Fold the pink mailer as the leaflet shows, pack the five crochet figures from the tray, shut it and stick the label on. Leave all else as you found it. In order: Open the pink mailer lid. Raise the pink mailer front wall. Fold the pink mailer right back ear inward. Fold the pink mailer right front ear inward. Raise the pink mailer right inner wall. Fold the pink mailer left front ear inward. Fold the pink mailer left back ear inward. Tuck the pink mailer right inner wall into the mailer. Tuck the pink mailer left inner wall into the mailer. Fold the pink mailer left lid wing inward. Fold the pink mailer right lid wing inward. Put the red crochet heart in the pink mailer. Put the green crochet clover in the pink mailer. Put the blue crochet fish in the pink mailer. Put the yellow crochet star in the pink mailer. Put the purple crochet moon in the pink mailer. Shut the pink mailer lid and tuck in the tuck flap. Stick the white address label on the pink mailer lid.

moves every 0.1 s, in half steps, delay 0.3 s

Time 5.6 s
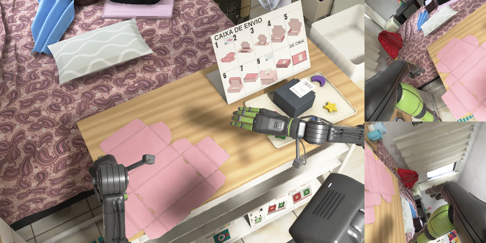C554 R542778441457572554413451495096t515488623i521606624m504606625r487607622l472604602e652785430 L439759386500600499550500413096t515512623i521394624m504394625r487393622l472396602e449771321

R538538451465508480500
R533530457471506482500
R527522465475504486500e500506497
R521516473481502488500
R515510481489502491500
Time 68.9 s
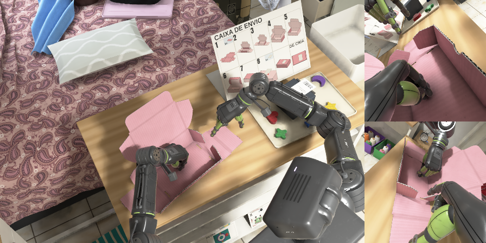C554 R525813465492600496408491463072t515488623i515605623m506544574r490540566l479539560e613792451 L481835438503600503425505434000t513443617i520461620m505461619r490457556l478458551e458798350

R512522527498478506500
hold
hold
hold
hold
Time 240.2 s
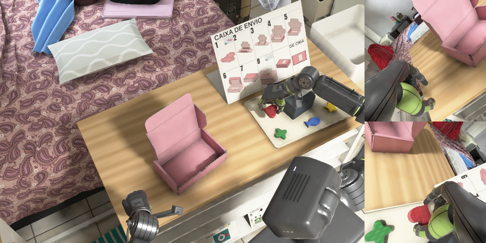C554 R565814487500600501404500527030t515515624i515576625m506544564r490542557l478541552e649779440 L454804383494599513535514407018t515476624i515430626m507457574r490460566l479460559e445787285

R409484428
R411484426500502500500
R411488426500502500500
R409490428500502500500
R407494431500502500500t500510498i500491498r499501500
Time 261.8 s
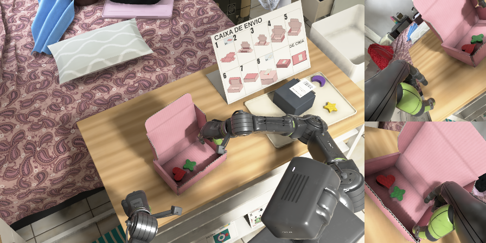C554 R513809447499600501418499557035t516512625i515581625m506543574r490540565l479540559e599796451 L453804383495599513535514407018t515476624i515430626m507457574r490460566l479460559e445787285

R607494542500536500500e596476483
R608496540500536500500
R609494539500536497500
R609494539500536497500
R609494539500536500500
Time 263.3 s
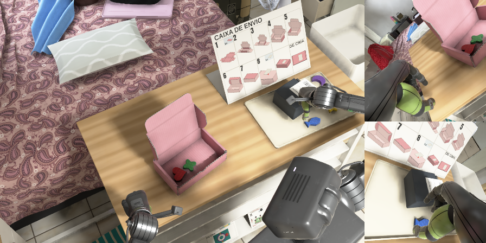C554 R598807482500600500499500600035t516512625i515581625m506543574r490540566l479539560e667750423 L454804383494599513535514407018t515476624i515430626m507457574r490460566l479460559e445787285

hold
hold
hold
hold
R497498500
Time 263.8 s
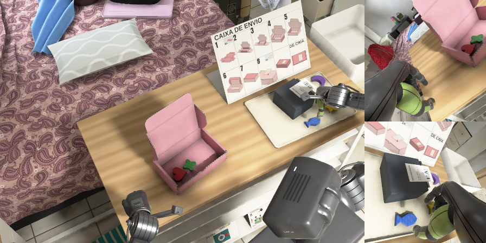C554 R612813486500600500509500600035t516512625i515581625m506543574r490540566l479539560e668744417 L454804383494599513535514407018t515476624i515430626m507457574r490460566l479460559e445787285

hold
R497498500
hold
hold
R496526495503490500500t500503500i500497500
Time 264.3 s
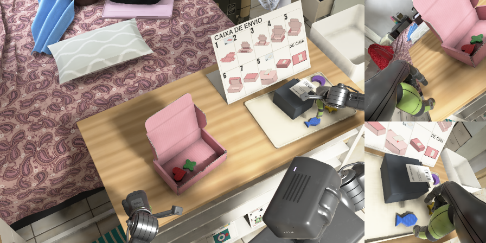C554 R612813486500600500509500600035t516512625i515581625m506543574r490540566l479539560e668744417 L454804383494599513535514407018t515476624i515430626m507457574r490460566l479460559e445787285

R492554491507480500500t500508499i501492499r500500499l500500499
R492566491506482499500t500503500i500498500r499500500l501500500
R496562495503488500500t500511499i501489499m500500499r500500499l500501499
R500554497t499498500i499503500m500500501r500500501l500500501
R498542499i499503500
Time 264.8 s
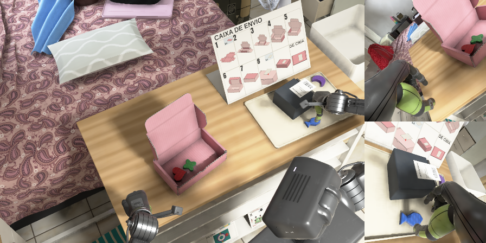C554 R610820486500600503500497600028t516517624i516576625m506543574r490540566l478539559e668744418 L454804383494599513535514407018t515476624i515430626m507457574r490460566l479460559e445787285

R498522499
hold
hold
hold
hold
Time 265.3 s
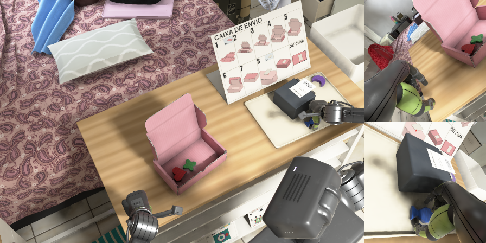C554 R610832485500600503497497600030t515516624i515577625m506543575r490540566l478539560e667749421 L454804383494599513535514407018t515476624i515430626m507457574r490460566l479460559e445787285

hold
R502498501
hold
R501498498
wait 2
Rt500505500i500496500
hold
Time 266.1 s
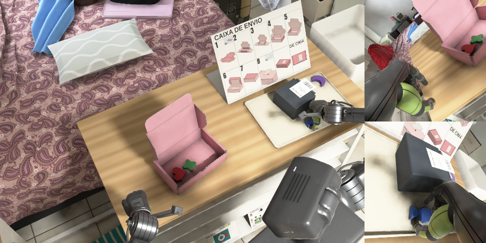C554 R610831485500600503497497600030t515516624i515578625m506543575r490540566l478539560e667749421 L454804383494599513535514407018t515476624i515430626m507457574r490460566l479460559e445787285

Rt500505500i500496500
Rt500504500i500496500
Rt500504500i500496500
Ri500496500
Rt500501500i500498500
Rt501506499i501493499m500500498r500500498l501501498
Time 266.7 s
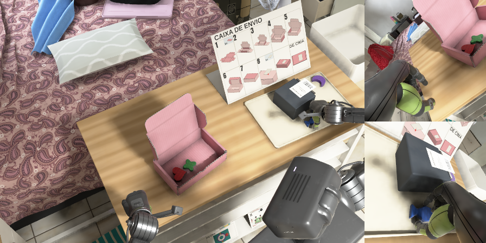C554 R610831485500600503497497600022t515521624i515573625m506543575r490540566l478539560e667749421 L454804383494599513535514407018t515476624i515430626m507457574r490460566l479460559e445787285

Rt501512497i502488497m500500497r500500497
Rt501514497i502487497m500500497l501500497
Rt501514497i502486497m500500497r500500497l501500497
R498490499m500500497r500500497
R498450499t501514497i501487497m500500497r500500497l500500498
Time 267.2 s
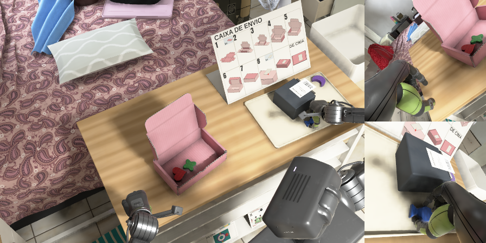C554 R610831485500600503497497600019t515523624i515570625m506543572r490540564l479540558e667749421 L454804383494599513535514407018t515476624i515430626m507457574r490460566l479460559e445787285

R496408499m500500497r500500497l500500498
R476394492500494500500
R453408482500484500500m500500497r500501497l500501498
R425442473500474500500
R403476466500468500500m500500497r500501498l500501498
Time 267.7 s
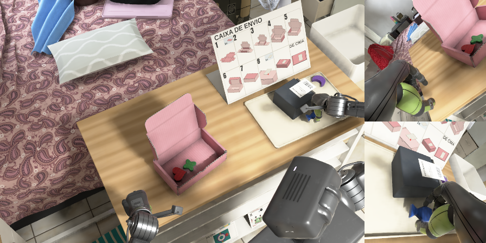C554 R610819485500600503497497600019t515523624i515570625m507543568r490540560l479539554e668744418 L454804383494599513535514407018t515476624i515430626m507457574r490460566l479460559e445787285

R392494463500466500500
R391498461499464502500m500501498r500501498l500501498
R391498459499464502500
R391498459500464500500
R391498459500464500500m500501499r499502499
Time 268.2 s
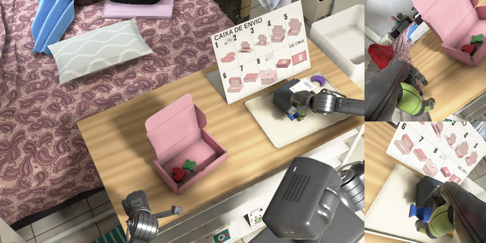C554 R587808476500600504470496595019t515523624i515570625m507543564r490541557l478541552e666750423 L454804383494599513535514407018t515476624i515430626m507457574r490460566l479460559e445787285

R391498459498464499500
R391498459498464499500
R391498459500464500500
R392498457500464503500e401544537
R393496458500464503500
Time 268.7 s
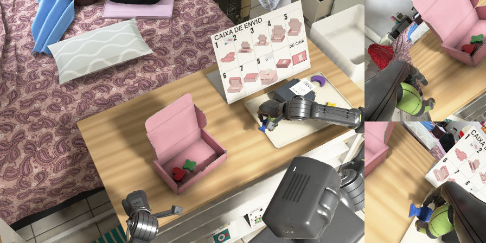C554 R558808466499600503441497580020t515523624i515570625m507545562r490543555l478542551e649780440 L454804383494599513535514407018t515476624i515430626m507457574r490460566l479460559e445787286

R395498457500466500500
R396500455500470500500
R398504452500476500500
R401510452502482501500
R403520456502484501500
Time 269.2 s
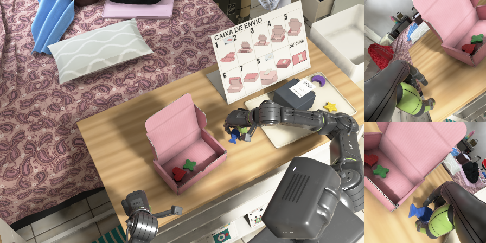C554 R529808455498600502418497557020t515523624i515570625m507545562r490543555l478542551e621793450 L453804383494599513535514407018t515476624i515430626m507457574r490460566l479460559e445787286

R412536467500488503500
R439566494500492503500
R469590517
R493586522
R502566514
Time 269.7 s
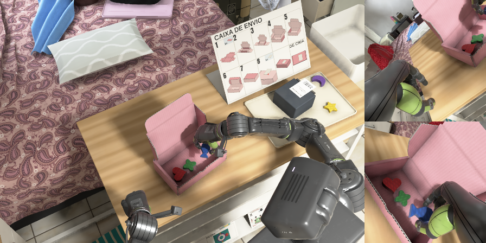C554 R503815444497600502410497544020t515523624i515570625m507545562r490543555l478542551e595798449 L453804383495599513535514407018t515476624i515430626m507457574r490460566l479460559e445787286

R505536506
hold
hold
hold
hold
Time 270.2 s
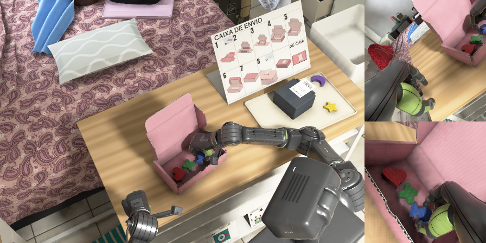C554 R500831448496600502410496543020t515523624i515570625m507545562r490543555l478542551e596806445 L453804383494599513535514407018t515476624i515430626m507457574r490460566l479460559e445787285

R502498501500500500500
Rt499514497
hold
hold
hold
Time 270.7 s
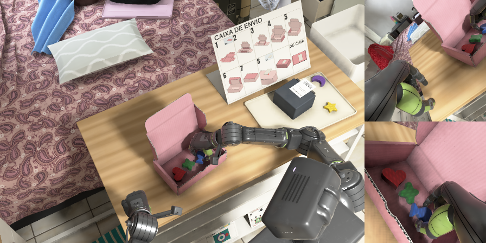C554 R500830448496600502410495543020t516523624i515570625m507545562r490543555l478542551e596806445 L453804383495599513535514407018t515476624i515430626m507457574r490460566l479460559e445787286

R503498500
hold
hold
hold
R503498500
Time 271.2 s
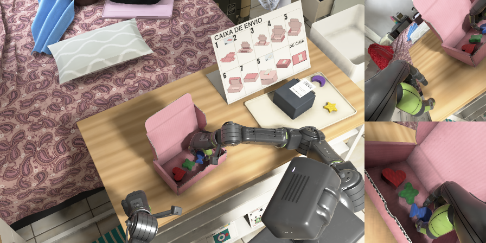C554 R500830448496600502410495543020t515523624i515570625m507545562r490543555l478542551e596806445 L453804383495599513535514407018t515476624i515430626m507457574r490460566l479460559e445787286

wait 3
Rt501512498i502490498
Rt500504499i500496499
Rt500499500i500501500
Rt500497500i500503500
Rt500495500i500505500
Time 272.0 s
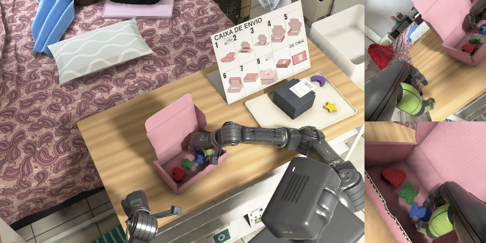C554 R500830448496600502410496543020t514523624i515570625m507545562r490543555l478542551e596806445 L453804383495599513535514407018t515476624i515430626m507457574r490460566l479460559e445787285

Rt500493500i500507500m500499505r500499502l500499501
Rm500499506r500498506l501498505
Rm500500506r500498504l500499504
R501494498m500500506r500499507l501499506
R506464492498502499500t501500500m500500505r500499505
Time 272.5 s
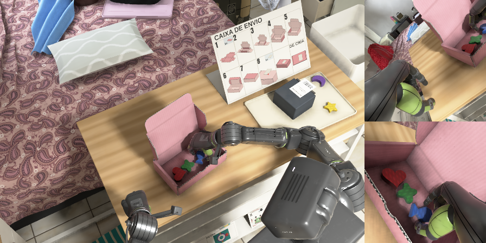C554 R500830448496600502410496543028t514518624i515576625m507545563r490543556l478541551e596806445 L453804383495599513535514407018t515476624i515430626m507457574r490460566l479460559e445787285

R514428485m500499504r500499505l501499504
R531410486r500500502l500500502
R550414491m500500501r500500501
R573438511498502499500
R590464531498504499500
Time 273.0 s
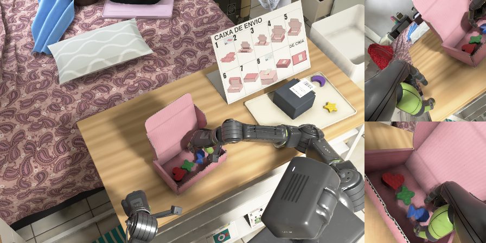C554 R501825447497600501410496544032t515514624i515579625m507544572r490541564l479539558e595803447 L453804383495599513535514407018t515476624i515430626m507457574r490460566l479460559e445787285

R599480546498504499500
R600486547498504499500
R600490547498504499500
R599494546498504499500
R599496546498504499500
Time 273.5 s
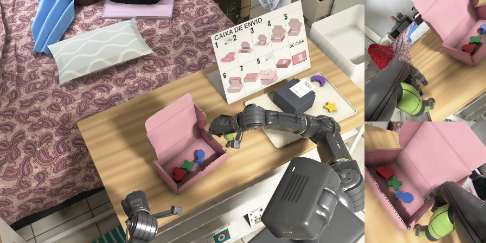C554 R520809451497600502411497546032t515515624i515579625m506544574r490540566l478539559e610796450 L453804383495599513535514407018t515476624i515430626m507457574r490460566l479460559e445787285

R601496545498504499500
R601496545500504500500e607438459
R600496547500504500500e601420454
R600496547500504500500
R600494544500504500500
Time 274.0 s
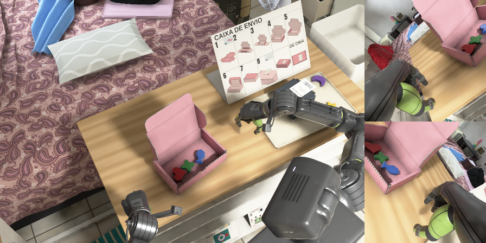C554 R547807463498600501413498549032t515515624i515579625m506544574r490540566l478539559e639788444 L453804383495599513535514407018t515476624i515430626m507457574r490460566l479460559e445787285

R600494544500504500500
R599494546501504498500
R599494546501504498500
R600494544498504499500
R600496544498504499500
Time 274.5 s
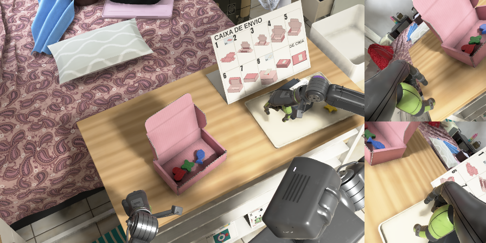C554 R573807476498600501414498551032t515515624i515579625m506544574r490540566l478539559e662761430 L454804383494599513535514407018t515476624i515430626m507457574r490460566l479460559e445787286

R598496543500504500500
R595496543501504498500
R597498542500502497500
R597504542500502497500
R594512542498502499500
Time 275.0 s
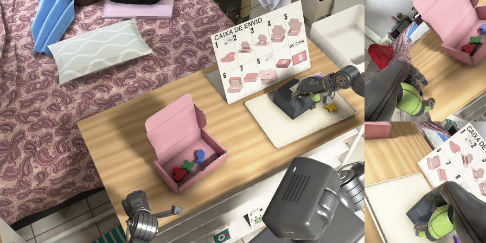C554 R600806488499600500416499555032t515515624i515579625m506544574r490540566l478539559e668746419 L454804383494599513535514407018t515476624i515430626m507457574r490460566l479460559e445787286

R589528541498502499500
R580542537500502497500
R551532522
hold
hold
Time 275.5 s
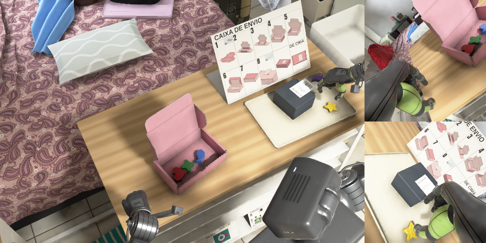C554 R626809500499600500418500557032t515515624i515579625m506544574r490540566l478539559e669750419 L454804383494599513535514407018t515476624i515430626m507457574r490460566l479460559e445787286

R497496498
R498498499500502500500t500495500i500505500
R497510500500516500500t500493500i500507500
R494522498500530500500t500494500
R492526497501536498500
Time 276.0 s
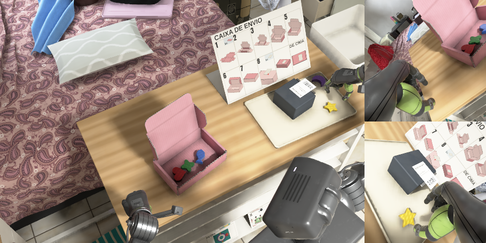C554 R632813503500600500418500557032t515515624i515579625m506544574r490540566l478539559e668752421 L454804383494599513535514407018t515476624i515430626m507457574r490460566l479460559e445787285

R492528497503536500500
R492540497502534501500
R494552498500528500500
R496554499501516498500
R497548498501506498500
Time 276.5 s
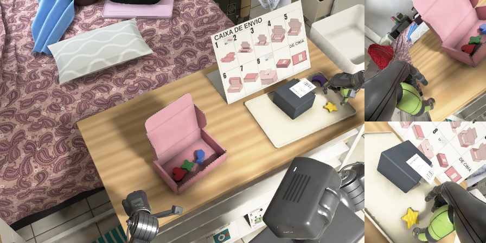C554 R631818503501600500432501574041t515508624i515585625m506544574r490540566l478539559e669748419 L454804383494599513535514407018t515476624i515430626m507457574r490460566l479460559e445787286

R500530497
R500510497500500500500
hold
R498496499
hold
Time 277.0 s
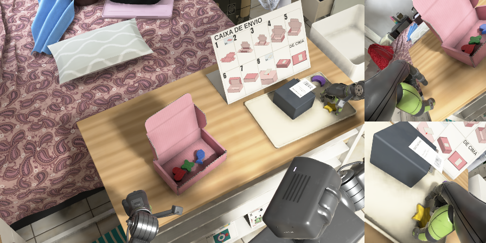C554 R630832503500600500446500584042t515508624i515586625m506544574r490540566l478539559e667749421 L454804383494599513535514407018t515476624i515430626m507457574r490460566l479460559e445787286

hold
Rt500507500i500494500
hold
Ri500494500
Rt500504500i500495500
Ri500495500
Rt500503500i500495500
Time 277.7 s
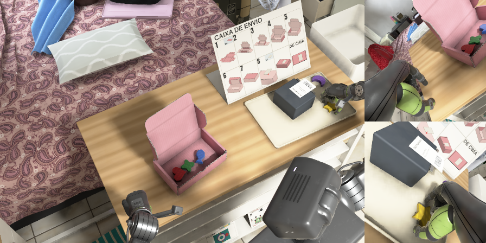C554 R630832503500600500446500584033t515514624i515580625m506544574r490540566l478539559e667749421 L454804383494599513535514407018t515476624i515430626m507457574r490460566l479460559e445787286

Rt500501500i500498500
Rt501507499i501494499m500500499r500500499l501500499
Rt501513498i502489498m500500497r500500497l501500497
Rt501514498i502487498
Rt501515498i501486498m500500497r500500497l501500497
Rm500500497r500500497l501500498
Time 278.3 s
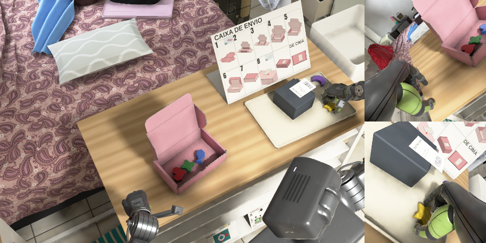C554 R630832503500600500446500584029t515516624i515576625m507544573r490540565l479539559e667749421 L454804383494599513535514407018t515476624i515430626m507457574r490460566l479460559e445787286

Ri501486498m500500497l500500498
Rm500500497r500500497l500500498
hold
Rm500500497r500501497l500501498
hold
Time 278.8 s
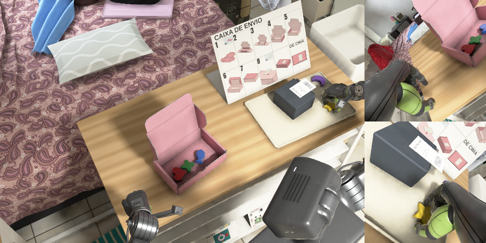C554 R630832503500600500446500584027t515517624i515575625m507544568r490540561l479539555e667749421 L454804383494599513535514407018t515476624i515430626m507457574r490460566l479460559e445787286

Rm500500497r500501498l500501498e505512496
Re509522495
R497498500
R497494500m500501499r500501499l500501499e505516496
R497458498
R497412498
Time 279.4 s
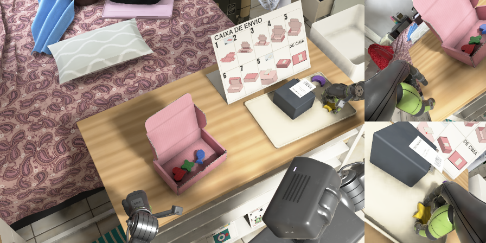C554 R630832503500600500446500584027t515517624i515575625m507544564r490541557l478541552e668752420 L454804383494599513535514407018t515476624i515430626m507457574r490460566l479460559e445787286

R488392493r499501499
R471400485500498500500
R442432473499494502500
R417466464499492502500
R403488456500490500500
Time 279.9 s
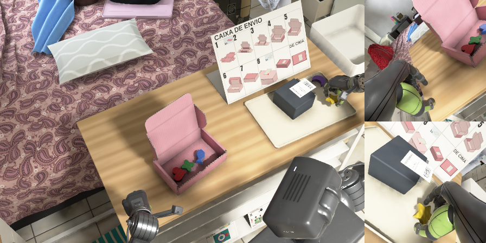C554 R629817503500600500446500584028t515517624i515575625m507545563r490542556l478542551e670750416 L454804383494599513535514407018t515476624i515430626m507457574r490460566l479460559e445787286

R400494453500490500500
R397498453500490500500
R399498455500490500500
R399498455499490502500
R400498453499490502500
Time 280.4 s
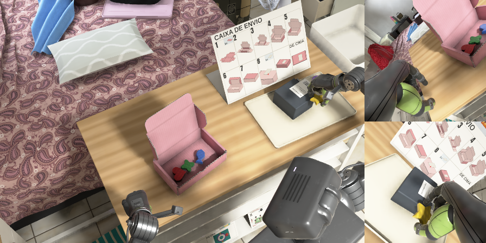C554 R608808493500600500440500580028t515517624i515575625m507545563r490543556l478542551e670747416 L454804383494599513535514407018t515476624i515430626m507457574r490460566l479460559e445787286

R398500452499490502500
R398500452499490502500
R400498453500490500500
R400498453500490500500e434588563
R398498452500490500500e420582562
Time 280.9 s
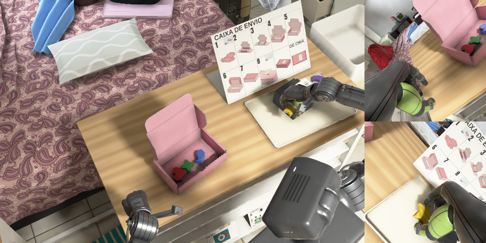C554 R584808481500600500433500575028t515517624i515575625m507545563r490543556l478542551e665757426 L454804383494599513535514407018t515476624i515430626m507457574r490460566l479460559e445787286

R397498451500490500500e406572559
R399498450500490500500
R399498450500490500500
R402498450501490498500
R402500450501490498500
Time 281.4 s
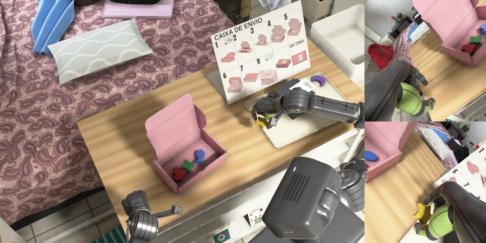C554 R555808467500600500426500568028t515517624i515575625m507545563r490543556l478542551e646779443 L454804383494599513535514407018t515476624i515430626m507457574r490460566l479460559e445787286

R403500448500492500500
R405502447500494500500
R406502445502494501500
R408504442
R410506440500496500500
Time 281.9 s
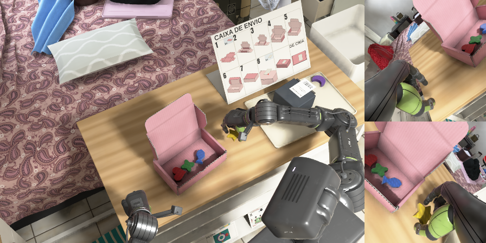C554 R528808454500600500421500561028t515517624i515575625m507545563r490543556l478542551e616790452 L453804383494599513535514407018t515476624i515430626m507457574r490460566l479460559e445787286

R410506443
R410510446502498501500
R412518450502498501500
R426546471e441510475
R445572496e472530474
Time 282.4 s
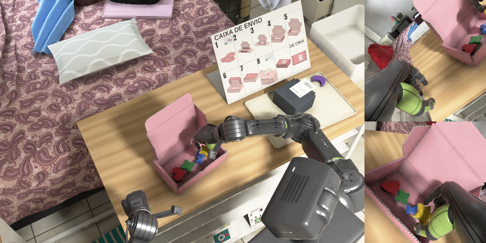C554 R505810441501600500419501558028t515517624i515575625m507545563r490543556l478542551e587793450 L453804383494599513535514407018t515476624i515430626m507457574r490460566l479460559e445787286

R470576510e496542476
R488562509500498503500
R500536507
R503512502
hold
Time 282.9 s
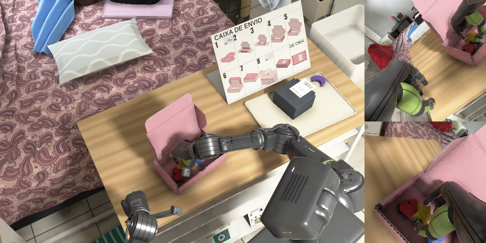C554 R484823433501600500418501558028t515518624i515575625m507545563r490543556l478542551e573799443 L453804383495599513535514407018t515476624i515430626m507457574r490460566l479460559e445787286

hold
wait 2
R504498501
hold
R504498501
hold
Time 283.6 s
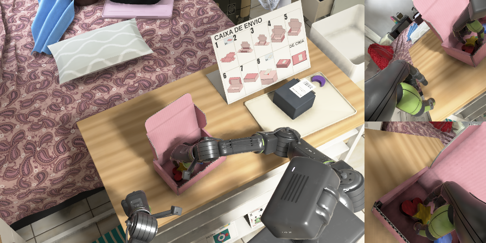C554 R484828434500600500418500557028t515518624i515575625m507545563r490543556l478542551e574801442 L453804383495599513535514407018t515476624i515430626m507457574r490460566l479460559e445787285

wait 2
Rt501508499i501492499
Rt500501500i500499500
Rt500498500i500502500
Rt500496500i500504500
Rt500495500i500505500m500499502r500499502l500499501
Rm500499506r500499504l500499504
Rl500499503
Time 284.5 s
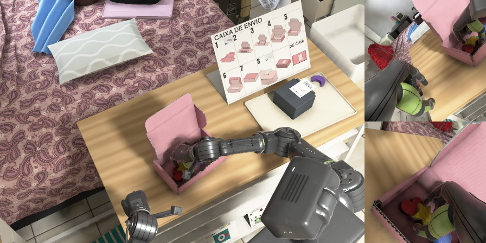C554 R484828434500600500418500557031t515516624i515577625m507545563r490543556l478542551e575801442 L453804383495599513535514407018t515476624i515430626m507457574r490460566l479460559e445787286

Rm500500506r500499506l501499505
R510478497500502500500m500500506
R525438497500504500500r500500504l500500503
R548416504500506500500r500500502l500500502
R570420514500510500500r500500502
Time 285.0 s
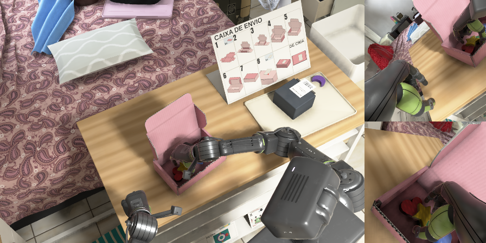C554 R484828434500600500418500557036t515511624i515582625m507544570r490541562l478540556e575801442 L453804383495599513535514407018t515476624i515430626m507457574r490460566l479460559e445787286

R585440528500516500500
R594462542500520500500l501500501
R598480553498522499500r500500501
R600486557500522497500e587488519
R599486558501524498500l500499501e589484516
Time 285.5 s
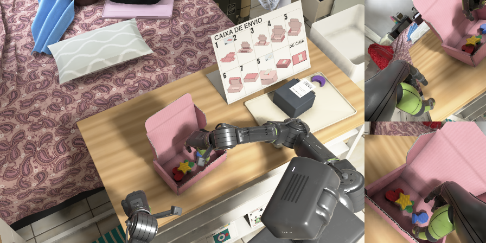C554 R500810438499600501424499565037t515511624i515582625m507544574r490541565l478540558e581796448 L453804383495599513535514407018t515476624i515430626m507457574r490460566l479460559e445787285

R596488559500524500500
R592490564500526500500
R592492568501528498500
R589496568501528498500
R587498570500528500500
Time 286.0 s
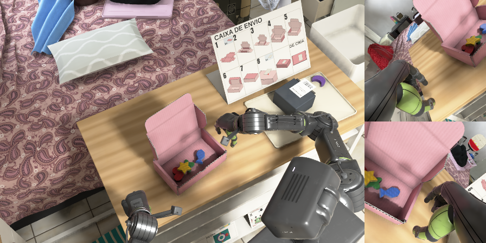C554 R526807454500600501440499580037t515511624i515582625m507544574r490541566l478539560e604793452 L453804383495599513535514407018t515476624i515430626m507457574r490460566l479460559e445787285

R586498572500530500500
R588496573503530500500
R587496570503530500500
R587498570503530500500e563470480
R587498570500530500500e556470480
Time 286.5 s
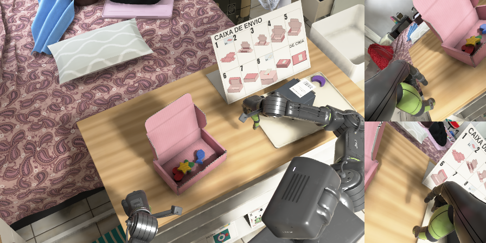C554 R549806473500600502463499593037t515511624i515582625m507544574r490541566l478539560e626789449 L453804383495599513535514407018t515476624i515430626m507457574r490460566l479460559e445787286

R587498570500530500500e547472481
R586496569503530500500
R586496569503530500500
R586496569503530500500
R586498569503530500500
